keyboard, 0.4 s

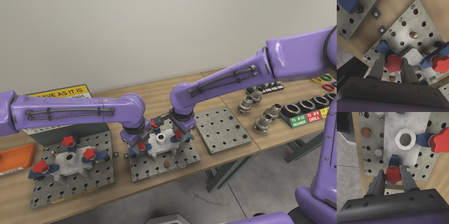R 47 513 323, 0 100 0, -57 0 82, 40. L -107 513 275, 0 100 1, 60 0 80, 41. Base. Camera 588, 0 76 65, 100 0 0

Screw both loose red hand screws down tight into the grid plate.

R> a1 r1 e13 x10 L> e13 x10
